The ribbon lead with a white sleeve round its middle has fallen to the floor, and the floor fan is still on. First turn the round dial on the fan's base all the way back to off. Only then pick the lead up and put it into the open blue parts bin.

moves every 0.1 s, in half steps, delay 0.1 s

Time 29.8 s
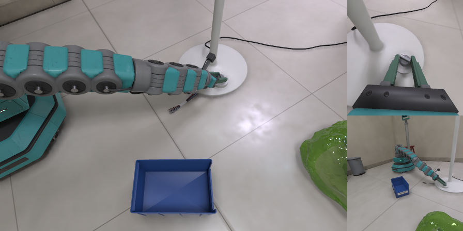C560 R543665390559561553566500425031e451591337

hold
hold
hold
hold
hold
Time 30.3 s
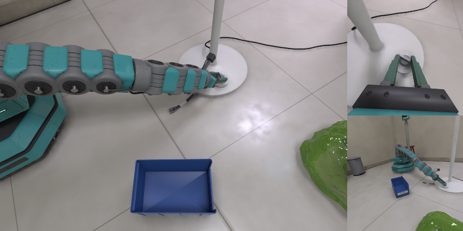C560 R543665390559561553566500425031e451591337

hold
hold
hold
hold
hold
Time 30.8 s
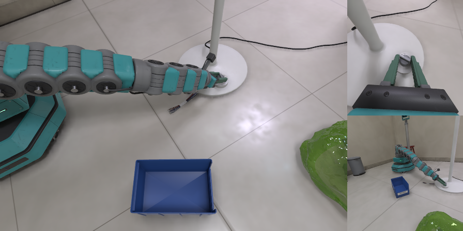C560 R543665390559561553566500425031e451591337

hold
hold
hold
hold
hold
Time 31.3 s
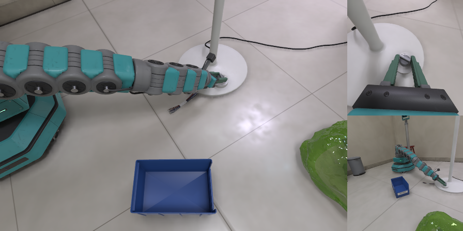C560 R543665390559561553566500425031e451591337

hold
hold
hold
hold
hold
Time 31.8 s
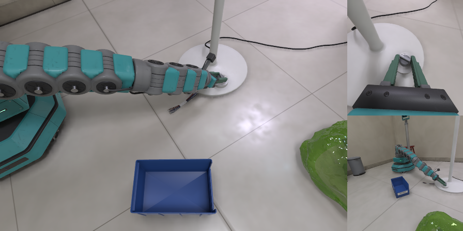C560 R543665390559561553566500425031e451591337

hold
hold
hold
R498498499500500500517
hold
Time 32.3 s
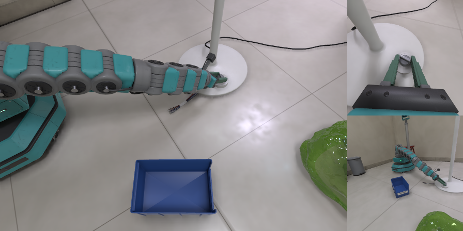C560 R543665390559561553566500425031e451591337

hold
hold
hold
hold
R497486498
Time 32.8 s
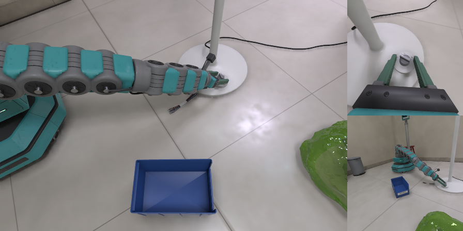C560 R542666390559561553566500425048e451591336

R488468493500498500500
R472452484500496500500
R448444476500492503500
R428452466498490506500
R416464459496488505500
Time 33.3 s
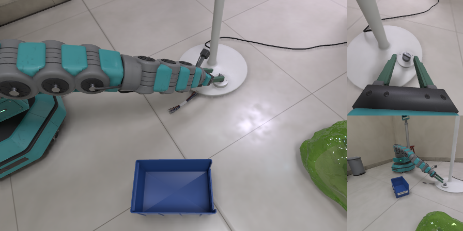C560 R534656386557562554569501427048e447581330

R410484457496486505500e459442464
R414500458496488505500e463456472
R432504461496492505500e467476475
R448506473e475490481
R463506482500496503500e486494489
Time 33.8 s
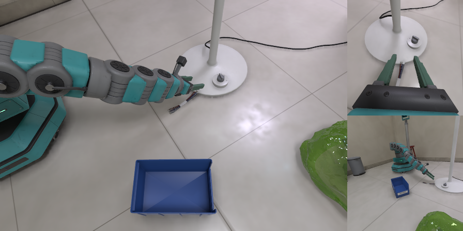C560 R513654374551565556574500433048e434569319

R471508485e491494496
R472510487e497488508
R471514485e501486516
R472518484500500500500e499492514
R473524482501502498500e499502512
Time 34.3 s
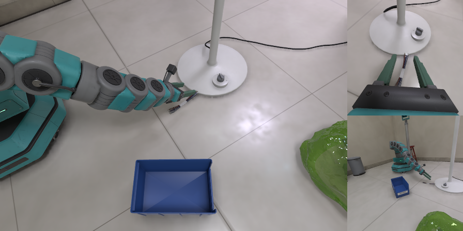C560 R505657370550565557575501434048e430567319

R476532482502504497500e498512509
R479538484502508497500e498526503
R484542488502508497500e498534496
R494534495504508495500e499536494
R498522499e498526493
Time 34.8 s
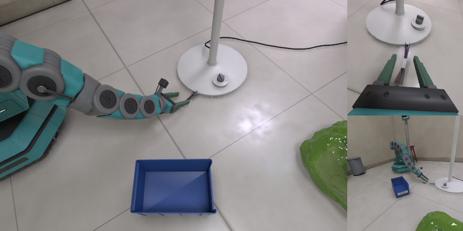C560 R500667365556561556571500429048e428572319

R497510500e499514494
Re500502500
hold
hold
hold
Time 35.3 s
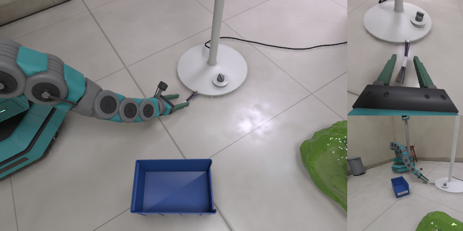C560 R500670365557561555570500428048e428575318

hold
hold
hold
hold
hold
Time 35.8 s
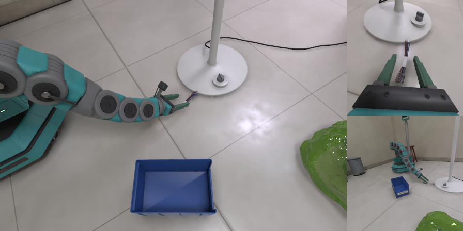C560 R500670366557561555570500428048e428575318

hold
hold
hold
hold
hold
